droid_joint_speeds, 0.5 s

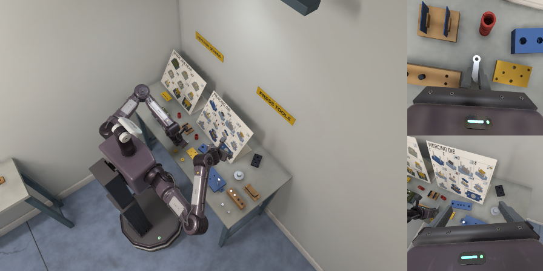R joints 42 109 -3 132 -66 20 -57, 438 -312 1208, 65 20 -73, 29 -96 0, 110. L joints 100 14 -115 112 -66 -18 1, 436 15 877, 33 -2 -94, -8 -100 0, 14. Torso joints 721. Base. Camera -188 -745 2591, 38 35 -85, 69 -72 1

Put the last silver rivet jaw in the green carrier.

[-0.02, 0.00, 0.02, 0.00, 0.00, 0.00, 0.01, 0.00, 0.29, 0.38, 0.12, 0.29, -0.12, 0.22, -0.11, 1.00, -0.001, 0.000, 0.000, 0.000]
